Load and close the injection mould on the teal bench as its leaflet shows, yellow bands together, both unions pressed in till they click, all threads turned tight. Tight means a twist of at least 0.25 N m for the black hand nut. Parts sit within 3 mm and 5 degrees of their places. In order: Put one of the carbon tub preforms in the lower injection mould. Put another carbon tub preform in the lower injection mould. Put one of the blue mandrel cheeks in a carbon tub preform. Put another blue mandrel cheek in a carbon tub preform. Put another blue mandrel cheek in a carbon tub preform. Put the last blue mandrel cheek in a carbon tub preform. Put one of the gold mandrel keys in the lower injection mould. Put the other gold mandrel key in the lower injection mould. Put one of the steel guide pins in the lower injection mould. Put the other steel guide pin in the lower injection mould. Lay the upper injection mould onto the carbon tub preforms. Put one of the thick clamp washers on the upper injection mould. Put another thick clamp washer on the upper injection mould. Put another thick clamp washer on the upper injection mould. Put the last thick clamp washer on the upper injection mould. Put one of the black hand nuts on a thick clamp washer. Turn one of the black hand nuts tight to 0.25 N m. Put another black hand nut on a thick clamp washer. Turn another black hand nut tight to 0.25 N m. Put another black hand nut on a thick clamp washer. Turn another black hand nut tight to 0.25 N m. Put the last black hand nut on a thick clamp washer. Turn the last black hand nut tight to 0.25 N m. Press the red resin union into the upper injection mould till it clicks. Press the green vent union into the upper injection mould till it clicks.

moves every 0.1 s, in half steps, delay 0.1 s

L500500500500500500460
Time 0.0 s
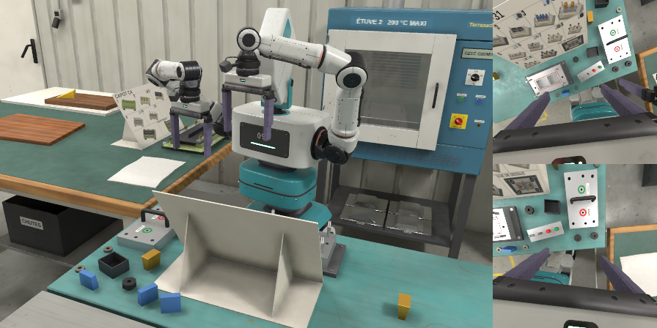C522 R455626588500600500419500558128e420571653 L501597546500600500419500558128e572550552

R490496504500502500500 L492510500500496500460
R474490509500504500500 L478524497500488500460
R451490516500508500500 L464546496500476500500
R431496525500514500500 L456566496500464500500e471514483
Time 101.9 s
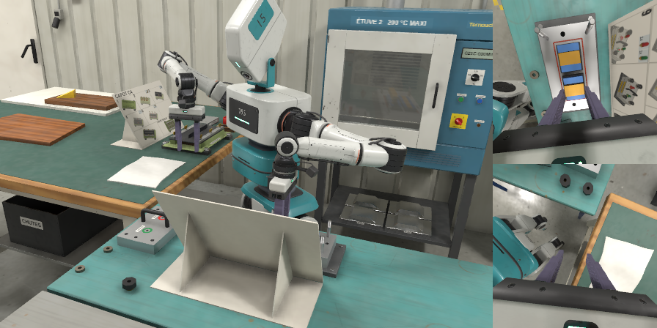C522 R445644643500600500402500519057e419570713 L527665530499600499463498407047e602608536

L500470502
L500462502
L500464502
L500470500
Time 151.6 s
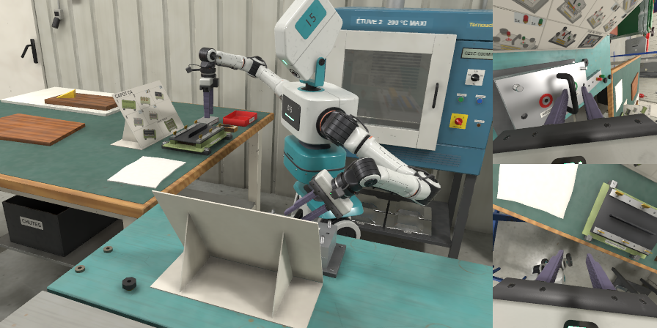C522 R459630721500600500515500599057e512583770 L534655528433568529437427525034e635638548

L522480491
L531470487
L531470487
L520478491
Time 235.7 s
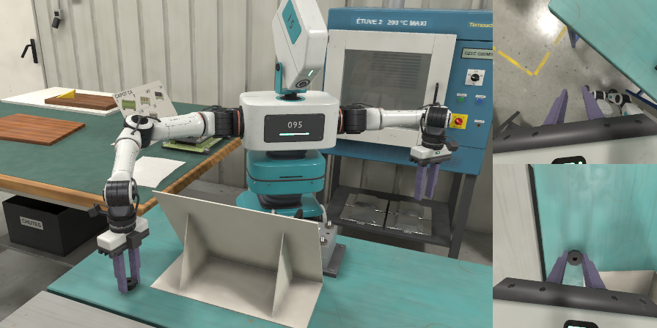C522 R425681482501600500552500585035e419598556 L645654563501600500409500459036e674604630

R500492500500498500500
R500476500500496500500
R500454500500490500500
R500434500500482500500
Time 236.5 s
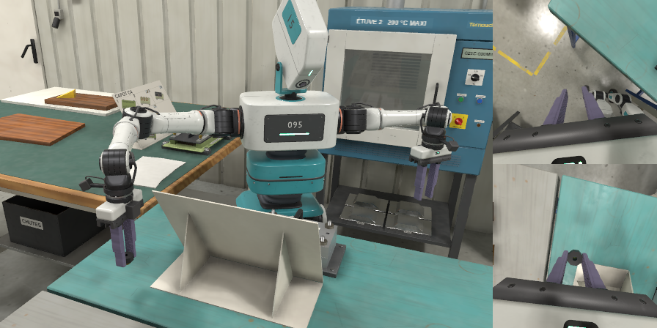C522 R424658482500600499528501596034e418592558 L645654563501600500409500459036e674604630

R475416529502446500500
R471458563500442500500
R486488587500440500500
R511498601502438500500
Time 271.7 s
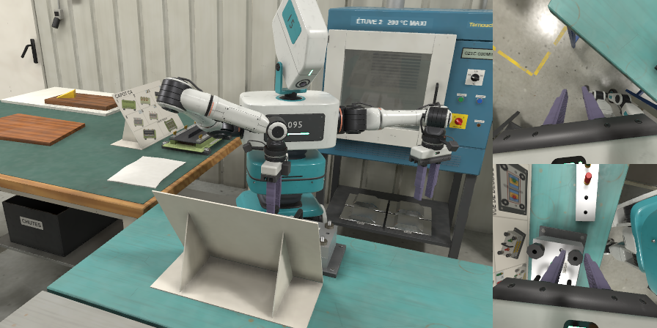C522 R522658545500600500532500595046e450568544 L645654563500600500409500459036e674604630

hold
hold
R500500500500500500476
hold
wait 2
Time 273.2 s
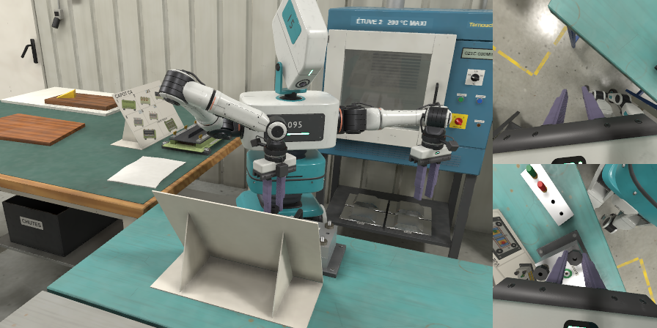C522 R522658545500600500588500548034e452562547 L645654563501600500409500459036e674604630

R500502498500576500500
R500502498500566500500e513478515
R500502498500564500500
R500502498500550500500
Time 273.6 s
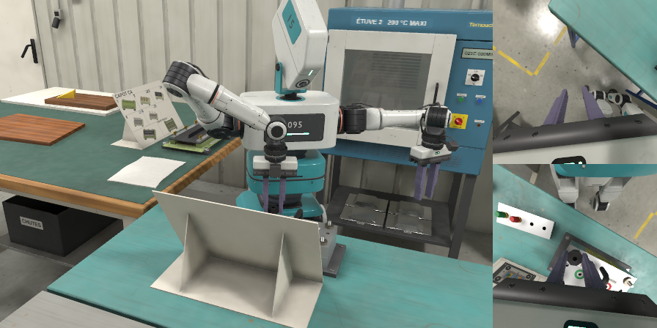C522 R522658545500600500600500491034e455557550 L645654563501600500409500459036e674604630

R500502498500526500500
hold
hold
R500502500500506500510 L500500500500500502513
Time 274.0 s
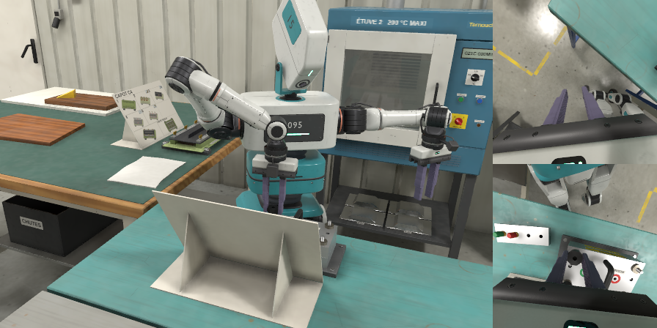C522 R522658545500600500596500471035e456555551 L645654563501600500409500459036e674604630

hold
hold
hold
hold
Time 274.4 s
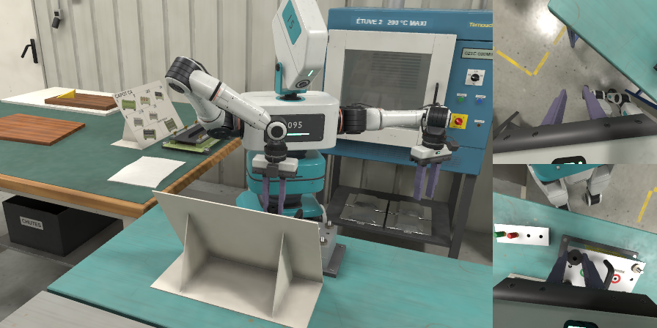C522 R522658545500600500596500471040e456555551 L645654563500600500409500459050e674604630

hold
R500496500
R500484500
R496470498
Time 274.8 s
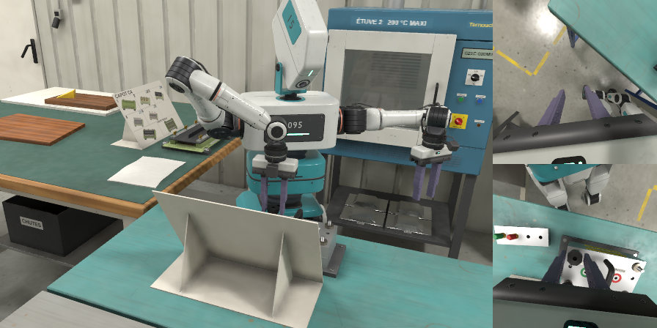C522 R522658545500600500595500469045e456555551 L645654563500600500409500459049e674604631

R480462491
R461458484
R437458473
R418460464 L496498498
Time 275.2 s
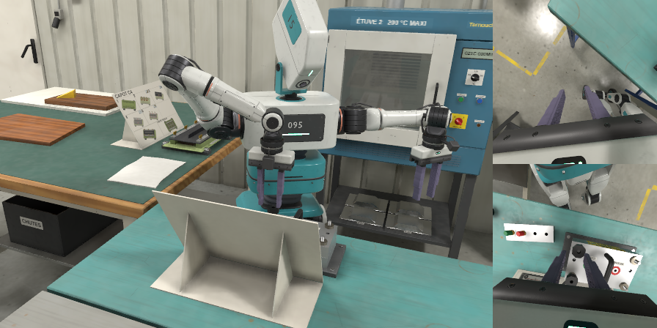C522 R518651543500600500595500469045e449554555 L645654563500600500409499459049e674604631

R410464460 L484490491502494498500
R408468457e416546530 L469480482502486498500
R408468457e425552528 L447474471500476500500
R406470457e435556527 L428476462500466500500
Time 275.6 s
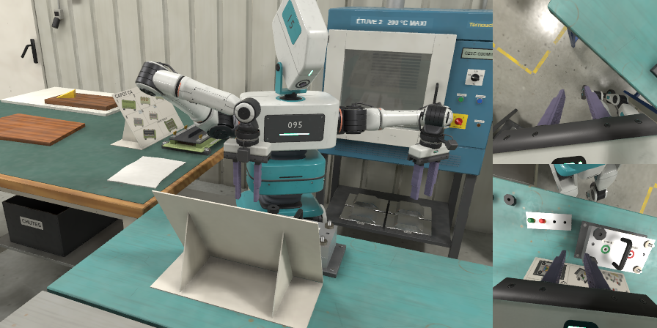C522 R499642535501600500595499469045e430562563 L641651561500600500411500455049e674603626

R406470457e447550527 L416478456500458500500e490466409
R406470457e458538530 L410480454500450500500e485460403
R406468457 L410480454500444502500e475462405
R408470457 L410482454500440502500e467464406
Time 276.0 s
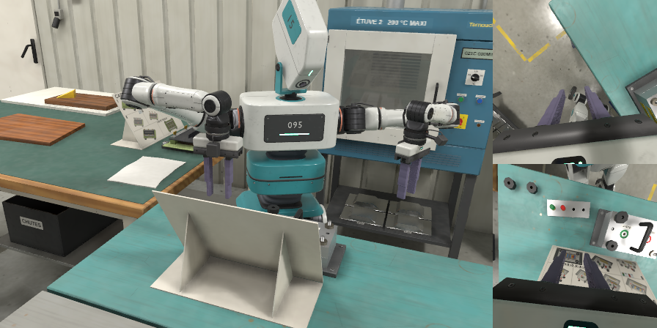C522 R479635526501600500595499469045e417573570 L624646552501600500429501430049e672596606

R412474460 L410482452498438502500
R420480464 L410482452498436500500
R439492473 L410480454498434502500
R461502482 L410480454498432502500
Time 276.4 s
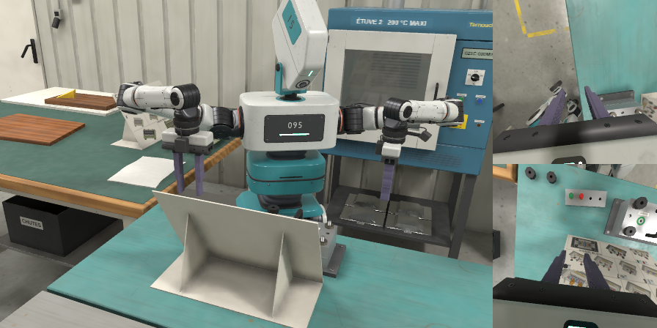C522 R460630518501600500595499469045e412578574 L604642542501600500468501405049e663588586

R480504491 L412482452500434502500e433460431
L410482452500436502500
L410480454498438500500
L410480454498440500500
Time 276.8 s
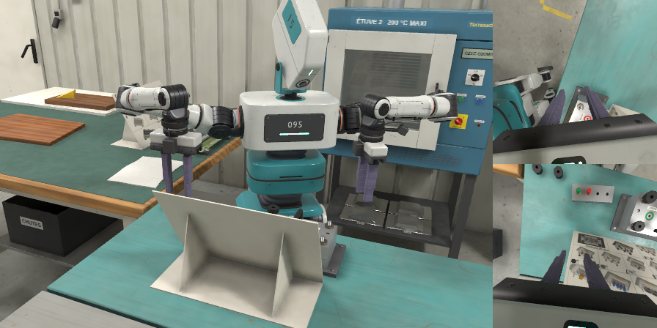C522 R454630515500600500595500469045e411579575 L584638532501600501517501401049e648579570

L410482452498444502500
L412484452498450502500
L418488456498458500500
L426492460498468500500
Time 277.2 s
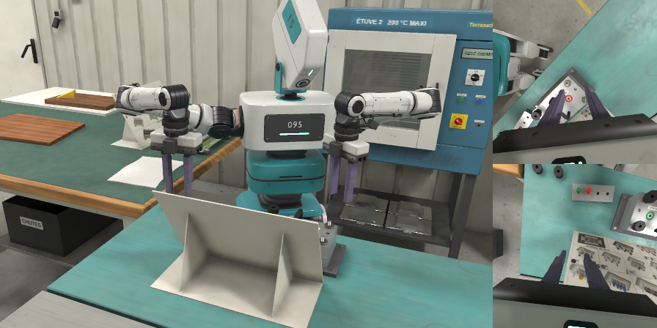C522 R454630515500600500595500469045e411579575 L565634522501600501556500417049e629574559

L445500471498478502500
L467506480498486502500
L485506489
hold
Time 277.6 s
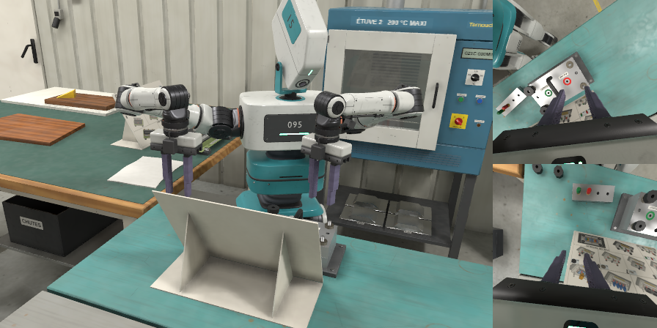C522 R454630515500600500595500469045e411579575 L552634515501600501571500429049e616573554

hold
L502500500
hold
hold
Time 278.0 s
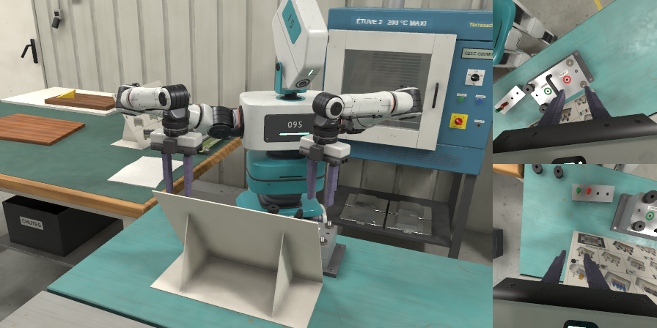C522 R454630515500600500595500469045e411579575 L551634515500600500571500429049e615573554

B500500498
B499500492
B497500483
B496500474
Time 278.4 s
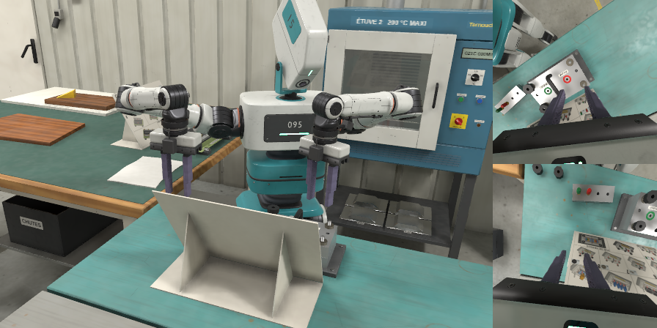C522 R453630516500600500595500468045e411579576 L551634515500600500570500429049e615574553

R498500502 B495500466
R498500500 L498500500 B493500458
R498500500 B492500451
B491501444
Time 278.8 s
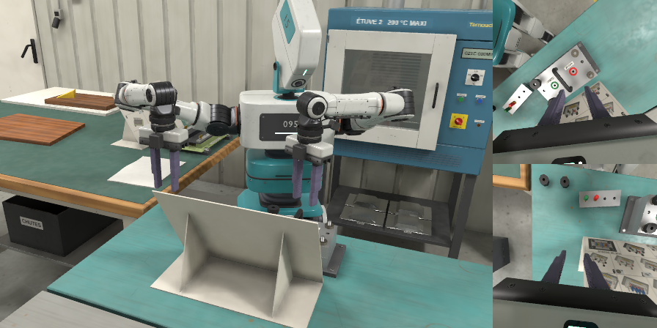C522 R442630527500600500591500459045e406579591 L539634516500600500563500422049e606574548

B491501438
R500500502 L500500500 B490501432
L498500500 B489501428
B488501424
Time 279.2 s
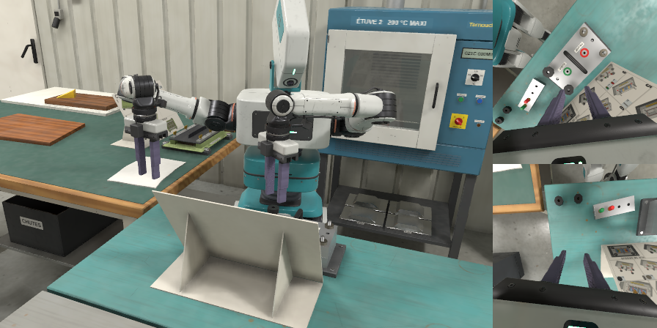C522 R425630550500600500582500442045e402579620 L518634521500600500547500412049e590574540

B488500421
B488501419
B488501419
B487501419
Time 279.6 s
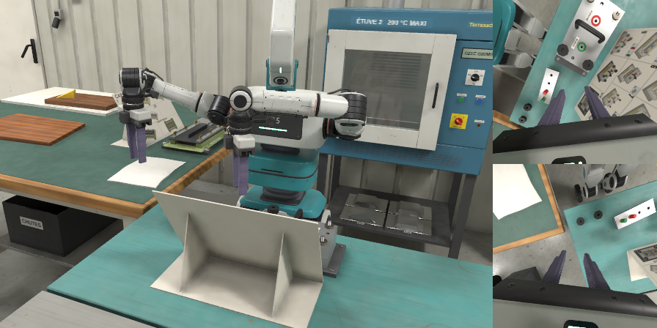C522 R410630584500600500566500425045e404579658 L493634534500600500525500403049e568574535

B487501420
B488501422
B489501425
B489501429
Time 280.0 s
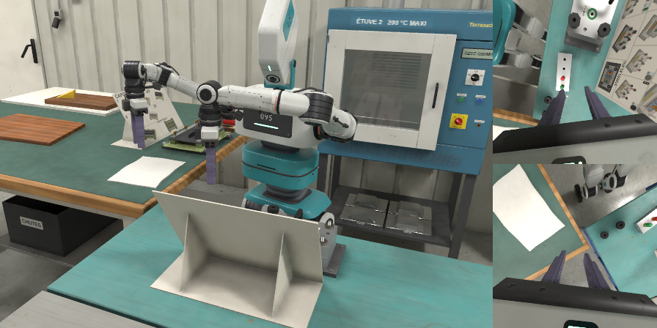C522 R404630622500600499545499411045e415579694 L472634553500600500500500400049e545574535

B490500433
B491500439
B492500445
B492501452
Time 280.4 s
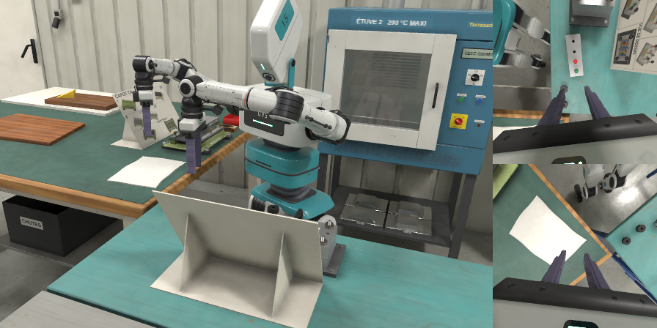C522 R405630653500600499526499404045e431579722 L458634572500600500480500402049e525574540

R500498498 B494501460
L502500498 B495500468
B496500476
R498502498 B498500485
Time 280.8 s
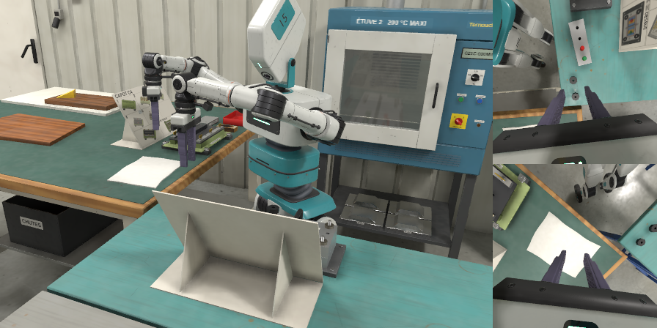C522 R409630672500600500514500401045e444579737 L451634585500600500468500405049e514574545

B499500494
R500500496 L500500498
L500500498
hold
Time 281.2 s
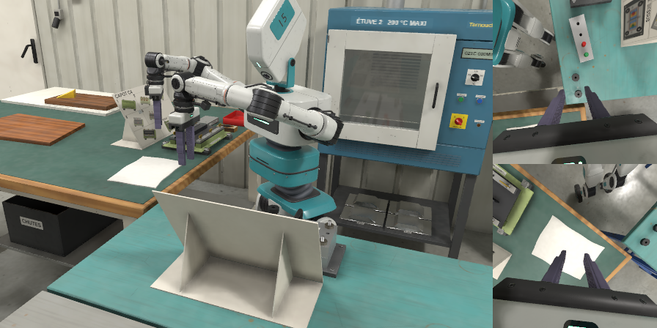C522 R410630676500600500511500401045e447579740 L450634587500600500465500406049e512574546

hold
L500520500
L500544500
L500570498
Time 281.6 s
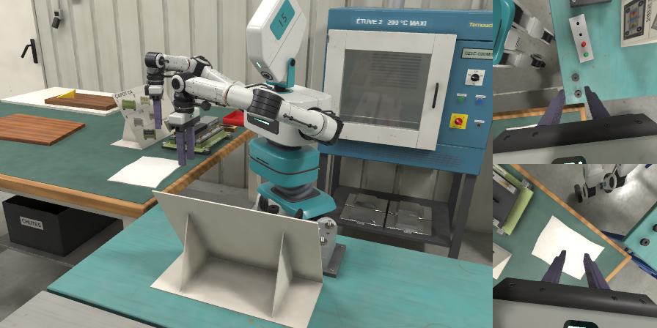C522 R411630676500600500511500401045e447579740 L450636587500600500465500406049e512574545

L500586498
L500596498
L500600498500498500500
L500594498
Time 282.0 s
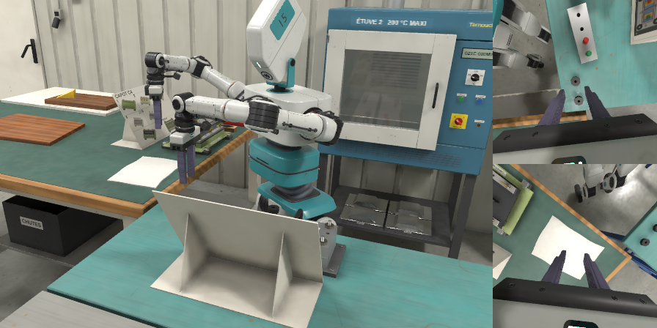C522 R411630676500600500511500401045e447579740 L450653587500600500465500406049e511582543

L500582500
L500562500
L500542500
L500520500
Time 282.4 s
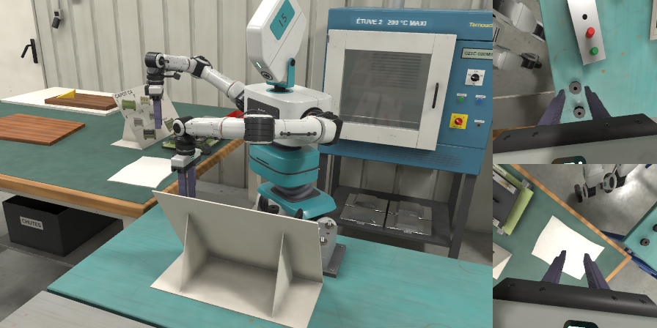C522 R411630676500600500511500401045e447579740 L450671587501600500466500406049e509591542

hold
hold
hold
hold
L498518498
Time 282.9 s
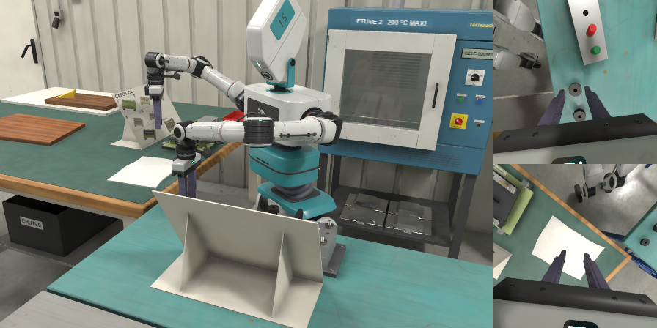C522 R411630676500600500511500401045e447579740 L450674587500600500466500406049e509592541

L498536498500498502500
L500538500
L500526500
L500512500
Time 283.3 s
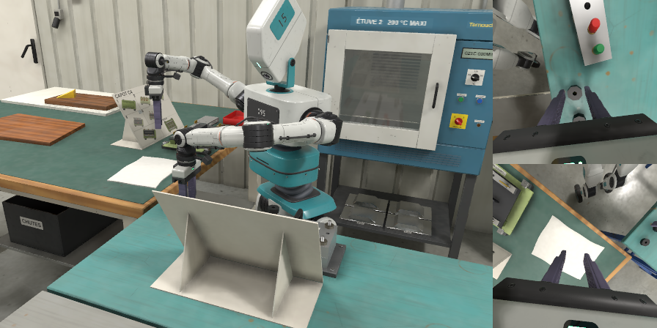C522 R411630676500600500511500401045e447579740 L450680586500600500467500406049e508595541

L500504500
hold
hold
L500500500500500500473
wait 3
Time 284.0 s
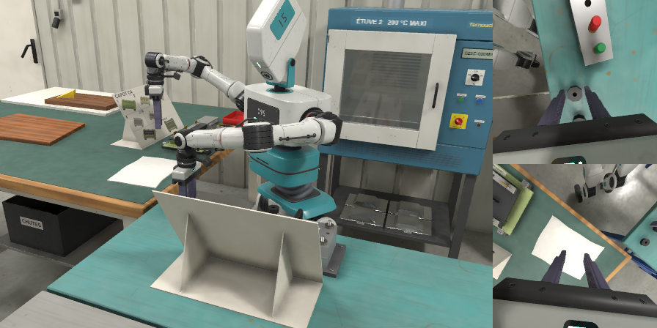C522 R411630676500600500511500401045e447579740 L450681586499600500467500406049e508596541

hold
hold
L500492500500498500500
L500476500500494500500
L504456496502488500500e508470496
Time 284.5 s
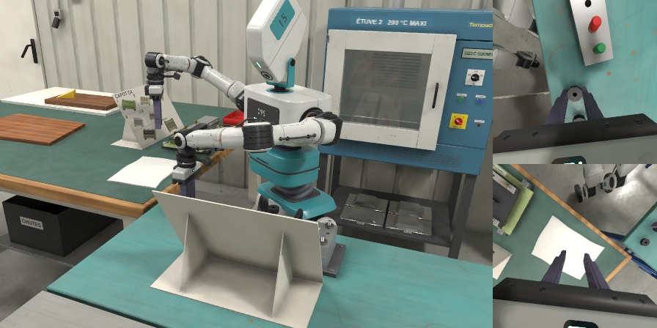C522 R411630676500600500511500401045e447579740 L450681586500600500467500406034e508596541

L512438493502478500500
L529426485500464500500
L549420476500452498500
L568428467500442498500
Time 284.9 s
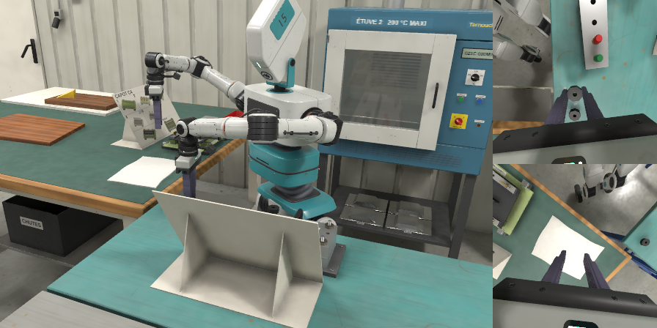C522 R410630676500600500511500401045e447579740 L453668585499600500484500401034e512588539

L580444460500436498500
L590460454500432498500
L595472451500428496500
L595478451500424496500
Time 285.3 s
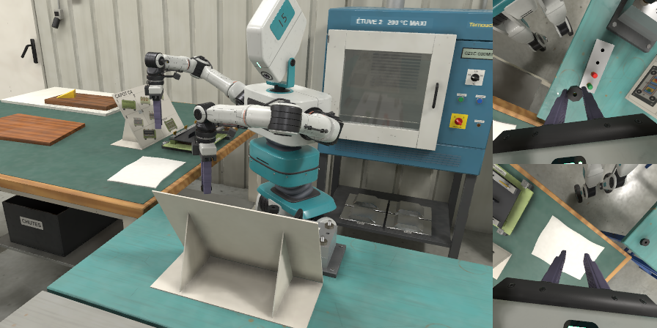C522 R411630676500600500511500401045e447579740 L470655576498600500531500405034e528579529

L592482452502422498500e600484467
L590482454500422498500
L588482456500424496500
L586482456500424496500
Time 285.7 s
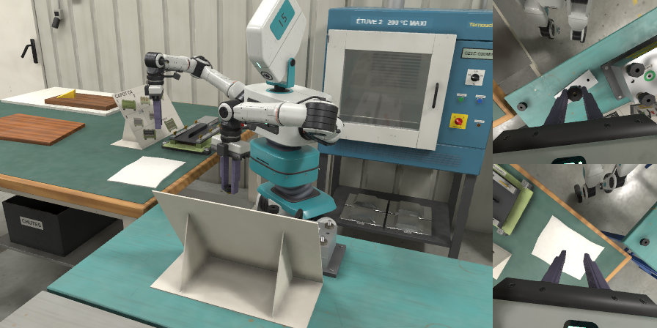C522 R411630676500600500511500401045e447579740 L490651566498600500578501437034e551576521

L586482456500422498500
L586482456500422498500
L586482456500422498500
L586484454500422496500
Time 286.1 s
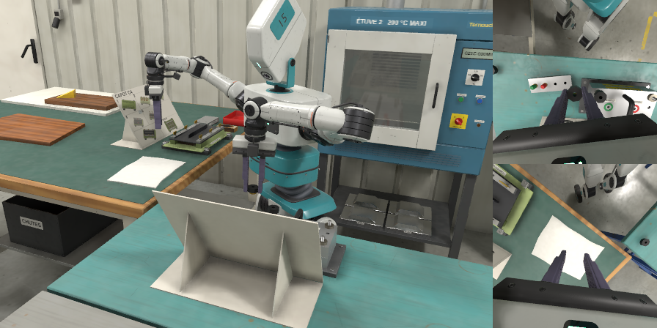C522 R411630676500600500511500401045e447579740 L508646556498600500600502490034e574580517

L588484454500424496500
L590482454500424496500
L594480453500422496500
L578484460500438496500
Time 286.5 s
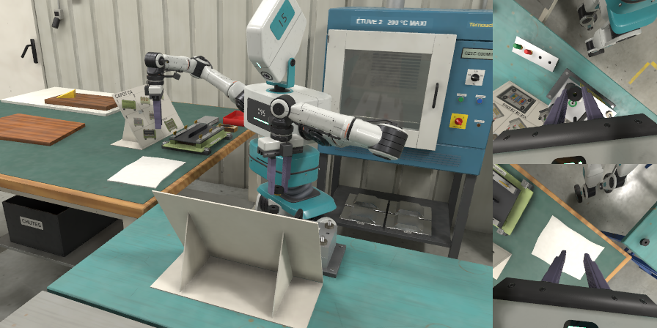C522 R411630676500600500511500401045e447579740 L527642547499600501588501547034e596593520

L545492476500466498500
L521496487498484498500
L512498493498488496500
L514498493500490498500
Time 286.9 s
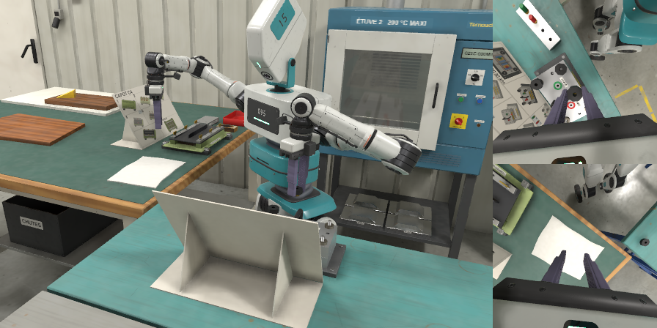C522 R411630676500600500511500401045e447579740 L539640541499600500570501572034e606603523

L514498491500490500500
L514498491500490500500
L512498493500490500500
Re500500500 L512498495500490500500e515502511
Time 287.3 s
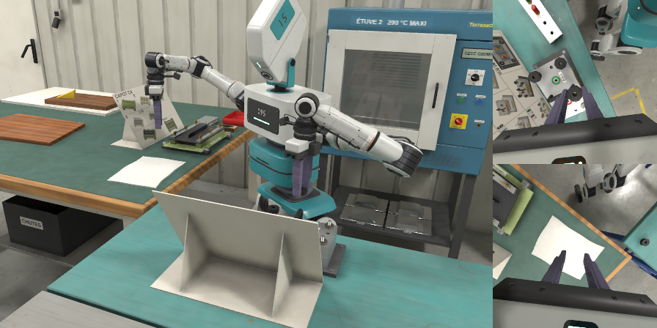C522 R411630676500600500511500401045e447579740 L542640539500600500564500577034e608606524

Re500500500 L514498493500490500500e521492513
Re500500500 L516498493500490498500e521490515
L514496491500490500500e517496511
L514496493500490500500e516500509
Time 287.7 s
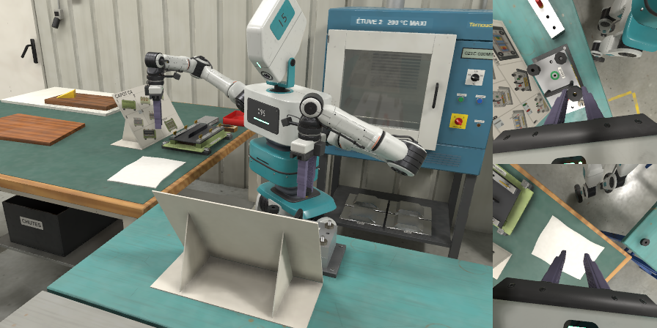C522 R411630676500600500511500401045e447579740 L545639538500600500558500582034e612605527

L516496493500488500500e515500511
L539504480500474500500e542506532
L570518463500456500500e577508568
L574538464500450500500e586494586
